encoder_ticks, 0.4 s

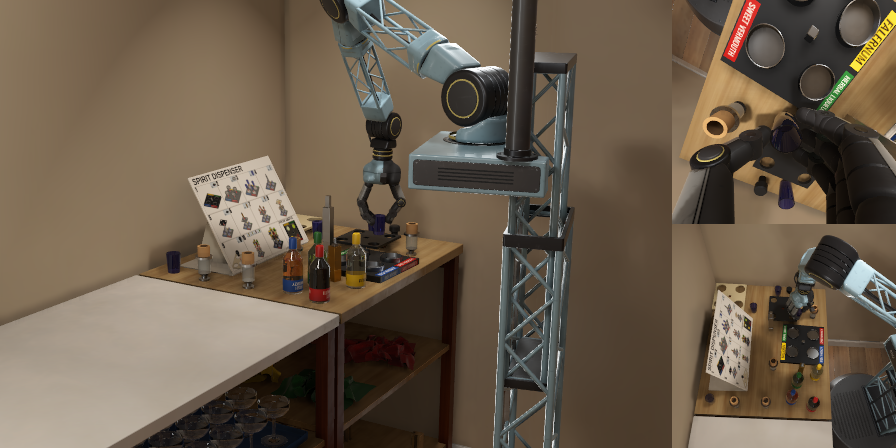R joints 26 59 -35 111 -112 -34 57, 419 -479 118, 2 1 -100, 97 25 2, 35, tips 0 -28 175, 30 24 177, 0 31 179, -30 23 177. Torso joints 707. Base. Camera -310 2367 827, 28 -93 -24, -96 -29 1
2338,2722,1647,3313,773,1664,2694,35,0,-28,175,30,24,177,0,31,179,-30,23,177,707,0,0,2048

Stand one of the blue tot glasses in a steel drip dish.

2290,2717,1701,3353,832,1718,2651,20,0,-23,174,30,24,177,0,22,176,-30,24,177,708,0,0,2048
